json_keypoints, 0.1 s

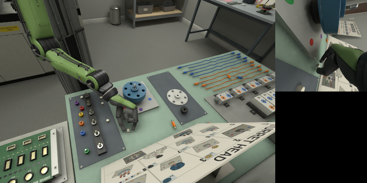R 566 -299 868, 46 -61 -64, 79 61 0, 11, tips 14 28 125, 15 66 126, 6 44 74, -10 40 66. Base. Camera 701 -514 1365, -30 60 -74, 87 49 5
{"arm": {"points": [510.3, -226.1, 945.2, 553.6, -308.6, 867.9, 578.5, -289.5, 867.8], "thumb": [14.5, 28.4, 124.6], "index": [15.4, 65.7, 125.6], "middle": [5.8, 43.8, 74.4], "ring": [-9.8, 40.4, 66.3]}, "base": [0.0, 0.0, 0.000]}

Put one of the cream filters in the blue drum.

{"arm": {"points": [510.6, -225.7, 940.3, 553.8, -308.2, 863.1, 578.5, -289.4, 863.0], "thumb": [14.5, 28.3, 124.6], "index": [14.9, 65.5, 125.8], "middle": [5.7, 43.8, 74.5], "ring": [-9.8, 40.6, 65.6]}}
